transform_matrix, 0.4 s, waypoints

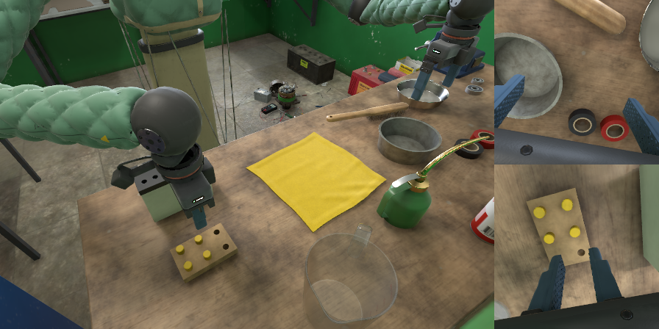R 838 -249 984, -1 0 -100, -100 -3 1, 28. L 808 420 1021, 0 0 -100, 0 100 0, 110. Base. Camera 1150 -291 1396, -64 31 -70, 48 88 -5
right matrix: 0.030 -1.000 -0.008 0.838 -1.000 -0.030 0.001 -0.249 -0.001 0.008 -1.000 0.984; gripper: 0.028
left matrix: -1.000 0.001 -0.003 0.808 0.001 1.000 -0.001 0.420 0.003 -0.001 -1.000 1.021; gripper: 0.110
base: 0.000 0.000 0.000

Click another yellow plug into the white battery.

right matrix: 0.031 -1.000 0.000 0.877 -1.000 -0.031 0.000 -0.257 0.000 0.000 -1.000 0.939
left matrix: -1.000 0.001 -0.003 0.808 0.001 1.000 -0.001 0.420 0.003 -0.001 -1.000 1.020
